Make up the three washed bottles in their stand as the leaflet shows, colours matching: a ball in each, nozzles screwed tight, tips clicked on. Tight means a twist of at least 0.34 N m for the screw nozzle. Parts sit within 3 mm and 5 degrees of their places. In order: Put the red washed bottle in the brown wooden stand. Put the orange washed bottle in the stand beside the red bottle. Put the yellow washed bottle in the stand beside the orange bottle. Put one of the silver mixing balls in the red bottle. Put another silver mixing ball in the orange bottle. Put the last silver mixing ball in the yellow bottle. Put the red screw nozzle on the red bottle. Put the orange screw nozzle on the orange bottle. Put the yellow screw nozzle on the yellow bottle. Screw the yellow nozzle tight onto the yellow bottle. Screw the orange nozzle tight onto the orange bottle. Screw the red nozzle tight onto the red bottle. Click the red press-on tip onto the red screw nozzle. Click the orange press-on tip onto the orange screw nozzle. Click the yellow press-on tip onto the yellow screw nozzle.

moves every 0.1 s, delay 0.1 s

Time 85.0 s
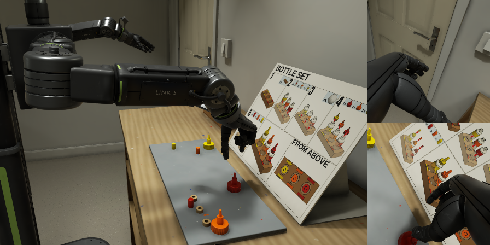C519 R531583410500600501575500566029t513511605i513568605m505536562r492534555l482533550e444530377 L460542621574561474466500406081t513510603i518411604m503410605r489410602l476412586e345529616

R498512481
hold
hold
hold
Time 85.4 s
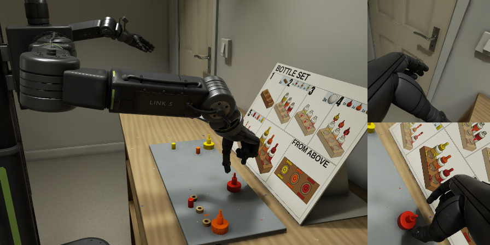C519 R531586407500600500575500566029t513511605i513568605m505536562r492534555l482533550e443531377 L460542621574561474466500406081t513510603i518411604m503410605r489410602l476412586e345529616

hold
hold
hold
R499499502
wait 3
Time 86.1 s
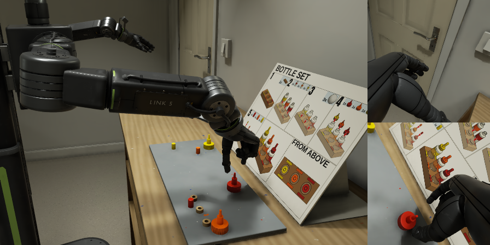C519 R531586407500600500575500566029t513511605i513568605m505536562r492534555l482533550e444531377 L460542621574561474466500406081t513510603i518411604m503410605r489410602l476412586e345529616

hold
R498508501
R498517501499500499500
R498526501
R498530501
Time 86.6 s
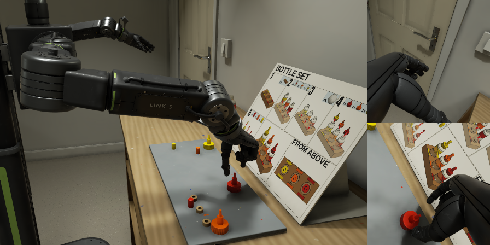C519 R531592408500600500575500566029t513511605i513568605m505536562r492534555l482533550e444531377 L460542621574561474466500406081t513510603i518411604m503410605r489410602l476412586e345529616

R499528500
R499523500
R499514500
R499507500
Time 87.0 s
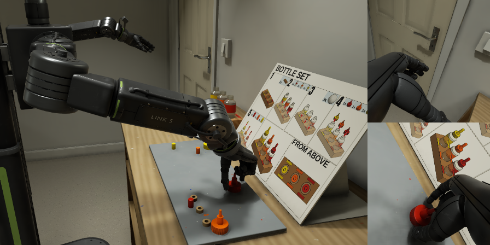C519 R531599408500600500575500566029t513511605i513568605m505536562r492534555l482533550e446531378 L460542621574561474466500406081t513510603i518411604m503410605r489410602l476412586e345529616

hold
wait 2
Rt500503500i500497500
Rt500505500i500495500
Rt500505500
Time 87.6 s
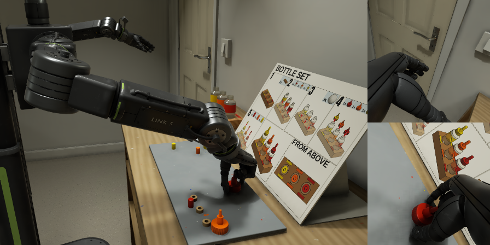C519 R531599408500600500575500566027t513512605i513566605m505536562r492534555l482533550e446531378 L460542621574561474466500406081t513510603i518411604m503410605r489410602l476412586e345529616

Rt500504500i500495500
Rt500504500
Rt500504500i500496500
Rt499504500i499496500
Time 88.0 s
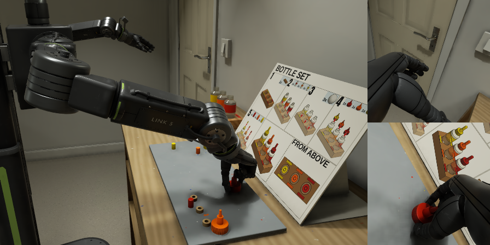C519 R531599408500600500575500566019t513517605i513561605m505536562r492534555l482533550e446531378 L460542621574561474466500406081t513510603i518411604m503410605r489410602l476412586e345529616

Rt500502500i500499500
Rt500507499i500494499m500500499r500500499
Rt501512497i502489497m500500497r500500497l500500498
R499497500t501513497i502487497l501500498
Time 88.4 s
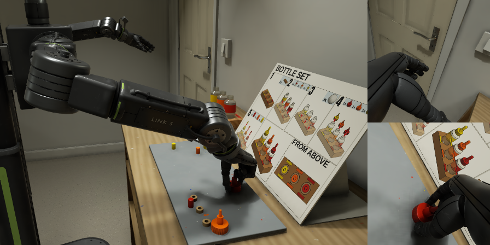C519 R531599408500600500575500566017t513519605i513560605m506536562r492534555l482533550e446531378 L460542621574561474466500406081t513510603i518411604m503410605r489410602l476412586e345529616

R499485502t501514497i502486497m500500497l501500498
R499472507m500500497r500500498l501500498
R502467525r500500498
R504470545m500500497r500500498l500500498
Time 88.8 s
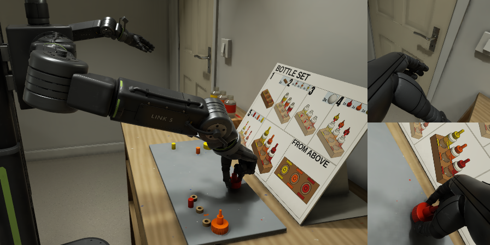C519 R531594409500600500575500566016t513520605i513559605m506536558r492534552l483533547e445531377 L460542621574561474466500406081t513510603i518411604m503410605r489410602l476412586e345529616

R507476561
R508480568m500500497r500500498l500500498
R508481570
R507482570
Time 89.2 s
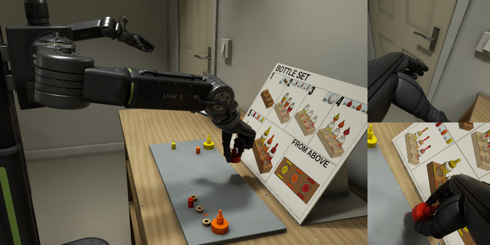C519 R534586428500600499575501566016t513520605i513559605m506536554r492533550l482533545e453530381 L460542621574561474466500406081t513510603i518411604m503410605r489410602l476412586e345529616

R507482571m500501499r500501499l500501499
R507482571e539498525
R507482571e541495530 Le500496500
R507482571r499501499l500501499e541495533
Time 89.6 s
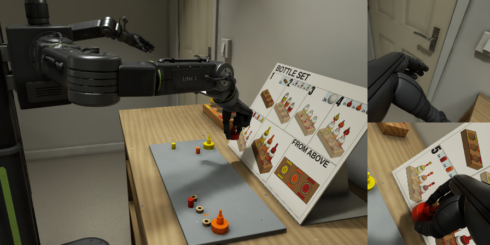C519 R536581452500600499575501566016t513520605i513559605m506537553r492534548l482534544e465530388 L460542621574561474466500406081t513510603i518411604m503410605r489410602l476412586e345528616

R507483571e541495538
R508482571e539494542
R508482570e539494546
R508482570r500501499l500501500e537492551
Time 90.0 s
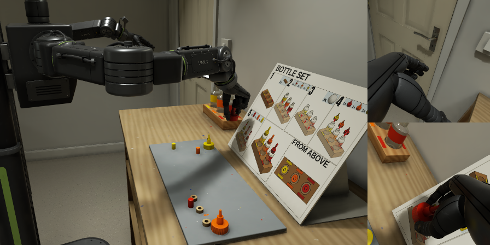C519 R539575476500600499575501566016t513520605i513559605m506537553r491535548l482534543e479528402 L460542621574561474466500406081t513510603i518411604m503410605r489410602l476412586e345528616

R507483570e533492552
R507482571e530491556
R507483571e527492560
R507483570e523491563
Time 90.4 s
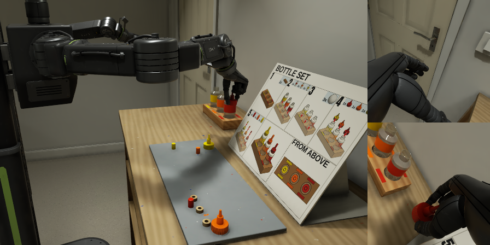C519 R542570499500600499575501566016t513520605i513559605m506537553r491536547l482535543e489526420 L460542621574561474466500406081t513510603i518411604m503410605r489410602l476412586e344528616

R507485569
R506490565
R504503548
R502515528
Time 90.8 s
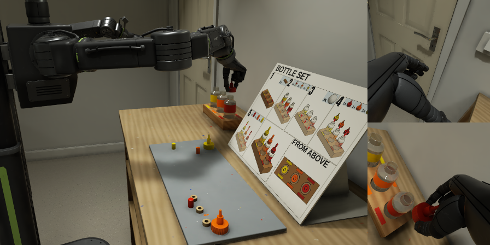C519 R545566524500600499575501566016t513520605i513559605m506537553r491536547l482535543e494524440 L460542621574561474467500406081t513510603i518411604m503410605r489410602l476412586e344528616

R501517511
hold
R500504499501500500500
hold
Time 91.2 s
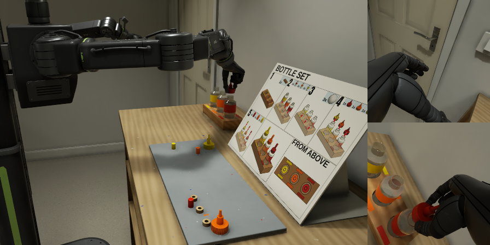C519 R545570527500600499575500566016t513520605i513559605m506537553r491536547l482535543e495526443 L460542621574561474466500406081t513510603i518411604m503410605r489410602l476412586e344528616

hold
hold
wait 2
R500500497
Rt502514497
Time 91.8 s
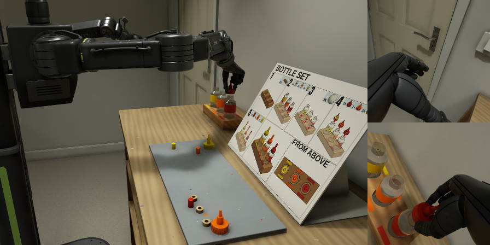C519 R545570527500600500575500566016t513520605i513559605m506537553r491536547l482535543e495526443 L460542621574561474466500406081t513510603i518411604m503410605r489410602l476412586e344528616

hold
R499499498
hold
hold
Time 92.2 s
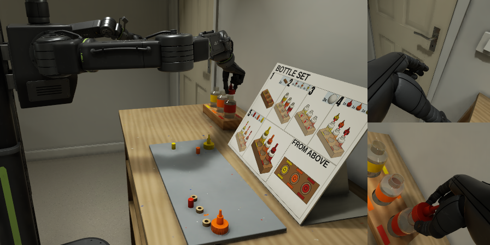C519 R545570526500600500575500566016t514520605i513559605m506537553r491536547l482535543e495526443 L460542621574561474466500406081t513510603i518411604m503410605r489410602l476412586e344528616

hold
R499501498
R499503498501500499500
R499505498
R500506498
R500508498
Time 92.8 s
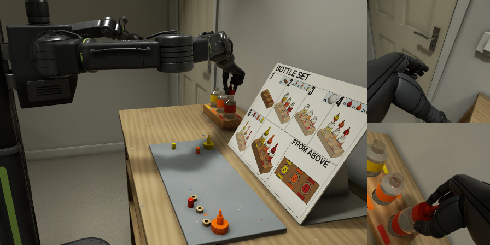C519 R545572526501600500575499566016t514520605i513559605m506537553r491536547l482535543e495527442 L460542621574561474466500406081t513510603i518411604m503410605r489410602l476412586e344528616

R499510499
R499508499
hold
hold
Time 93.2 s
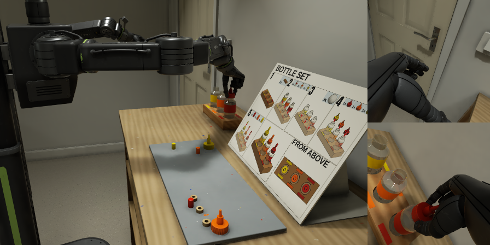C519 R545574526501600501575499566016t514520605i513559605m506537553r491536547l482535543e495528442 L460542621574561474466500406081t513510603i518411604m503410605r489410602l476412586e344528616

Rt501510498i501490498
Rt500503499i500496499
Rt500499500i500501500
Rt500499500i500501500
R499500499500499500500t500498500i500502500
R499498499t500498500i500502500
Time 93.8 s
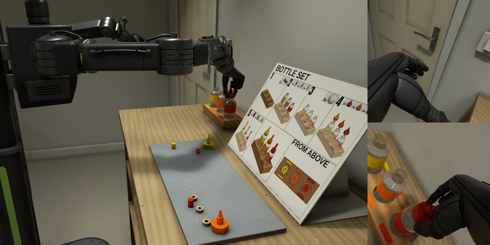C519 R545574526501600500575499566019t514518605i513562605m506537553r491536547l482535543e495528442 L460542621574561473466500406081t513510603i518411604m503410605r489410602l476412586e344528616

R499485499t500494500i500505500m500500501r500499501l500499501
R499470497t500493500i500506500m500499505r500498503l500500502e499485499
R498454492i500504500m500499506r500499505l500499503e498478495
R496447483t499498500m500499506l501497504e497475489
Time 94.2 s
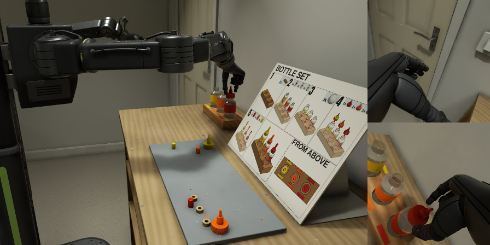C519 R545567525501600501574499567028t513511605i513567605m506536557r492534550l481535545e495524441 L460542621574561473466500406081t513510603i518411604m503410605r489410602l476412586e344528616

R493457465m500500504r500500502l501498504
R490474448m500500503r500500502l500500502
R488493436l500500502
R487504431r500500502
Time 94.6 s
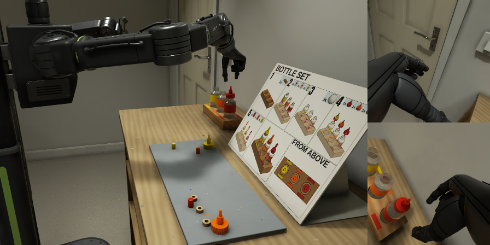C519 R542556509502600501575498567028t513511605i513567605m506536562r492534553l482533549e492521428 L460542621574561473466500406081t513510603i518411604m503410605r489410602l476412586e344528616

R487511429
R487513429r500500502l501500501
R487514429
R486514429
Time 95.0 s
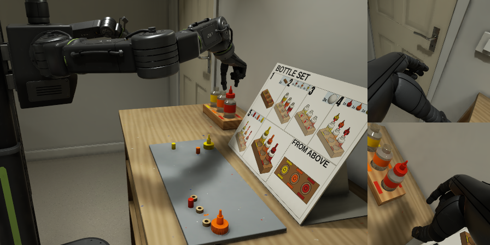C519 R538560486502600501574498567028t513511605i513567605m506536562r492534555l482533550e483525408 L460542621574561473466500406081t513510603i518411604m503410605r489410602l476412586e344528616

R486514429499501501500
R486514429
R486514429
R486513430
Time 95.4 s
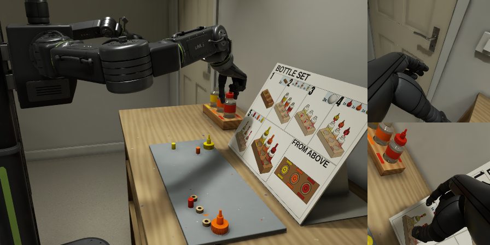C519 R534565463501600501575499566028t513511605i513567605m506536562r492534555l482533550e470528392 L460542621574561473466500406081t513510603i518411604m503410605r489410602l476412586e344528616

R486513429
R487513430
R487513430
R487514430e458506479 Le500500500
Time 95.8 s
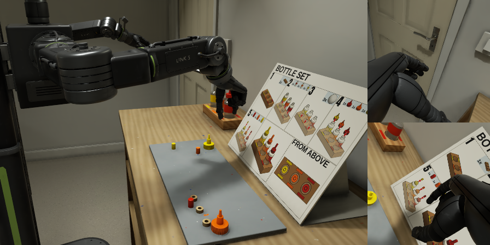C519 R530569443501600501575499566028t513511605i513567605m506536562r492534555l482533550e454529381 L460542621574561473466500406081t513510603i518411604m503410605r489410602l476412586e345528616

R487513430
R486513431
R486513431
R486513431
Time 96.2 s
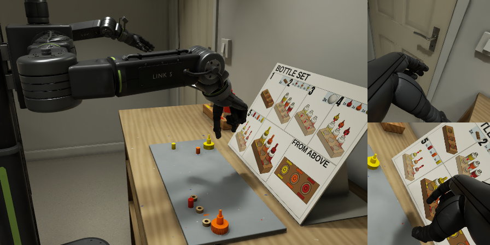C519 R526573420501600501575499566028t513511605i513567605m506536562r492534555l482533550e441531376 L460542621574561474466500406081t513510603i518411604m503410605r489410602l476412586e345528616

R486513431
R486513431e477506495
R487513430e482508497
R487513431e488507498
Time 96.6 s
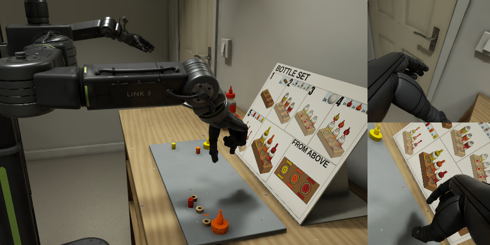C519 R522578396501600501575499566028t513511605i513567605m506536562r492534555l482533550e433533374 L460542621574561474466500406081t513510603i518411604m503410605r489410602l476412586e345528616

R487513432e493506499
R487513436499501501500e498507500
R489515449e499505501
R492517465
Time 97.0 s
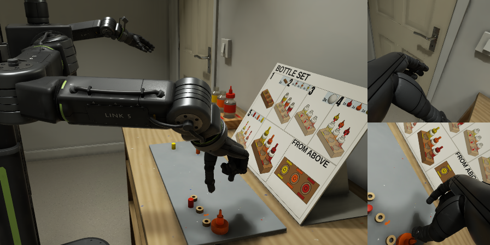C519 R518583374500600501575499566028t513511605i513567605m506536562r492534555l482533550e431535374 L460542621574561474466500406081t513510603i518411604m503410605r489410602l476412586e345528616

R495513481
hold
hold
hold
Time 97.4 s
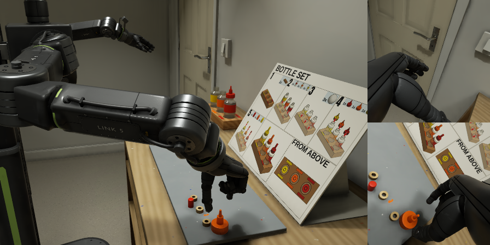C519 R518586370500600500576500565028t513511605i513567605m506536562r492534555l482533550e432536374 L460542621574561474466500406081t513510603i518411604m503410605r489410602l476412586e345528616

hold
hold
hold
R499499502
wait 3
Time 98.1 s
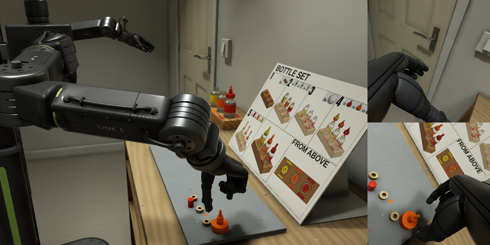C519 R518586371500600500576500565028t513511605i513567605m506536562r492534555l482533550e431535374 L460542621574561474466500406081t513510603i518411604m503410605r489410602l476412586e345528616

hold
R500508500
R501517501500499499500
R501526501
R501530500
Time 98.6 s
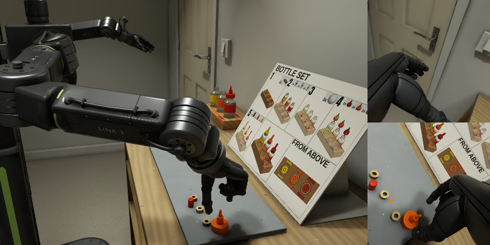C519 R518589371500600500575500566028t513511605i513567605m506536562r492534555l482533550e432536374 L460542621574561474466500406081t513510603i518411604m503410605r489410602l476412586e345528616

R500528500
R499523500
R499514500
hold
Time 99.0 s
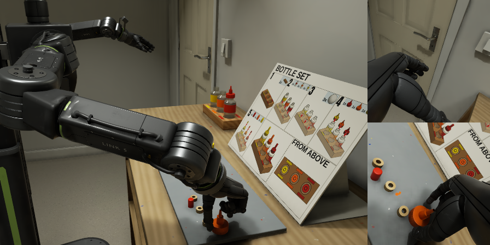C519 R518598371500600500575500566028t513511605i513567605m506536562r492534555l482533550e434537375 L460542621574561474466500406081t513510603i518411604m503410605r489410602l476412586e345528616

hold
hold
hold
Rt500505500i499495500
hold
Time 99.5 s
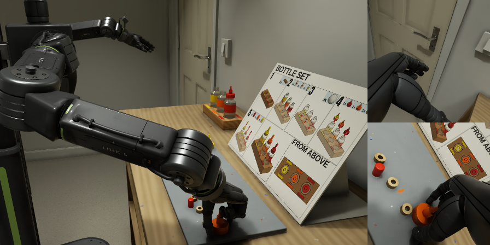C519 R518599371501600500575500566027t513512605i513566605m506536562r492534555l482533550e434538375 L460542621574561474466500406081t513510603i518411604m503410605r489410602l476412586e345528616

Rt500505500i500495500
Rt500505500i500495500
Rt500504500i500495500
Rt500505500i500495500
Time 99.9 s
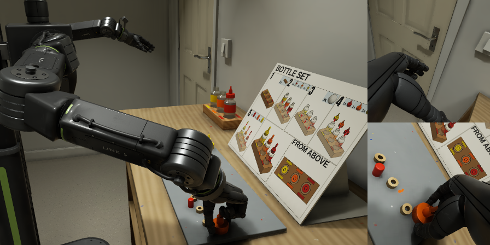C519 R518599371501600500575500566018t513517605i512560606m506536562r492534555l482533550e434538375 L460542621574561474466500406081t513510603i518411604m503410605r489410602l476412586e345528616

Rt500503499i500497499
Rt500508498i501492498m500500499r500500499l500500499
Rt501513497i502487497m500500497r500500498l500500498
Rt501514497i502487497
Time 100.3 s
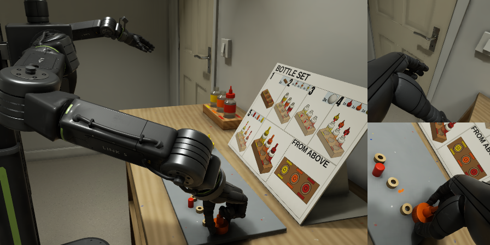C519 R518599371501600500575500566016t513519604i513559605m506536561r492534554l482533549e434538375 L460542621574561474466500406081t513510603i518411604m503410605r489410602l476412586e345528616

R499492500t501514497i502486497m500500497r500500498l501500498
R499478501m500500497r500500498l501500498
R500465509r500500498
R501455521m500500497r500500498l500500498
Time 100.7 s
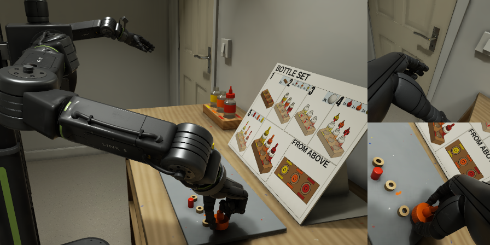C519 R519592372501600500575500566016t513519604i513558605m506536557r492534552l483533547e433536374 L460542621574561474466500406081t513510603i518411604m503410605r489410602l476412586e345528616

R503457538
R505467552m500500497r500500498l500500498
R507478562
R508485567m500501498r500500498l500501498e507497501
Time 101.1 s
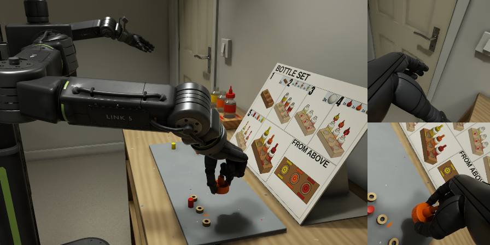C519 R520582386501600499575500566016t513519604i513558605m506536554r492534550l482533545e431533374 L460542621574561474466500406081t513510603i518411604m503410605r489410602l476412586e345528616

R508487569
R508487569
R507488569m500501500r500501499l500501499
R507488569
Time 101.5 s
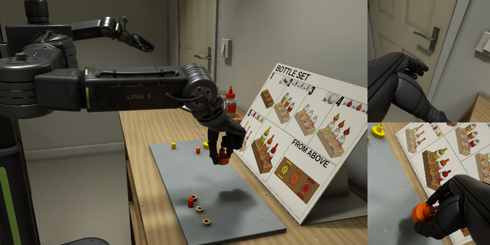C519 R523578409500600499575500566017t513519604i513558605m506537553r492534548l482534543e436532374 L460542621574561474466500406081t513510603i518411604m503410605r489410602l476412586e345528616

R507488569
R508488569
R507488569t502514497r500501499l500501500
R507488568
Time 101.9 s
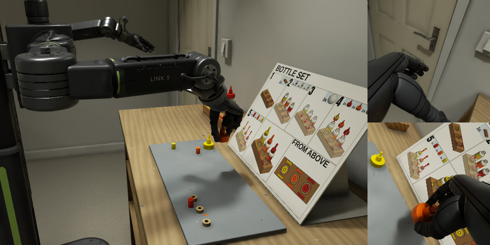C519 R526574435500600499575500566017t513519605i513558605m506538553r492535547l482535543e446530378 L460542621574561474466500406081t513510603i518411604m503410605r489410602l476412586e345528616

R507488568
R508488568
R508488569
R508488569
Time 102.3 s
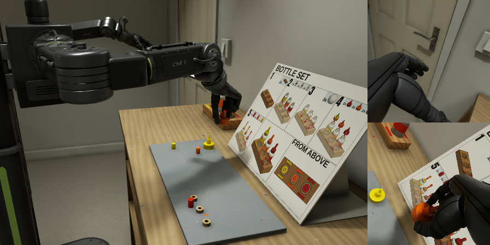C519 R529571458500600499575500566017t513519605i513558605m506538553r492536547l482535543e461529385 L460542621574561474466500406081t513510603i518411604m503410605r489410602l476412586e345528616

R507488569
R507488569e544494541
R507488568e543491546
R508488568
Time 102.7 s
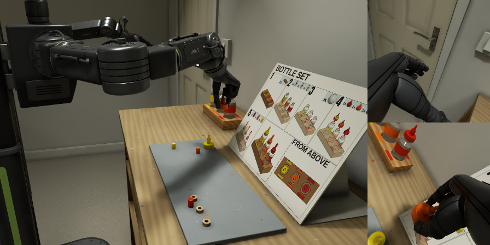C519 R532567478500600500575500566017t513519605i513558605m506538553r492536547l482535543e476527398 L460542621574561474466500406081t513510603i518411604m503410605r489410602l476412586e345528616

R508488568
R508488568
R507488568
R507488568
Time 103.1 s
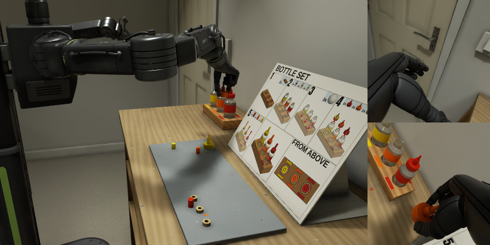C519 R535564501500600499575501566017t513519605i513558605m506538553r492536547l482535543e487524416 L460542621574561474466500406081t513510603i518411604m503410605r489410602l476412586e345528616

R507487568e522489564
R508488568
R508488568
R508490568
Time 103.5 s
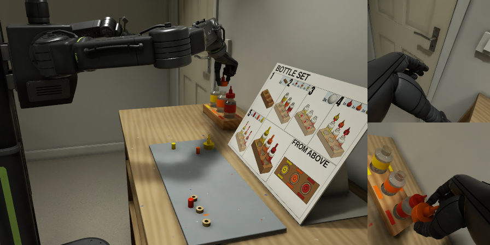C519 R538560524500600499575501566017t513519605i513558605m506538553r492536547l482535543e494521438 L460542621574561474467500406081t513510603i518411604m503410605r489410602l476412586e344528616

R507498562
R506513552
R504525536
R503532520e499514522
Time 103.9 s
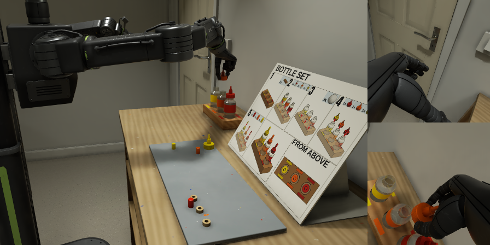C519 R540562543500600499575501566017t513519605i513558605m506538553r492536547l482535543e495523457 L460542621574561474466500406081t513510603i518411604m503410605r489410602l476412586e344528616

R502528507
hold
R500508498
hold
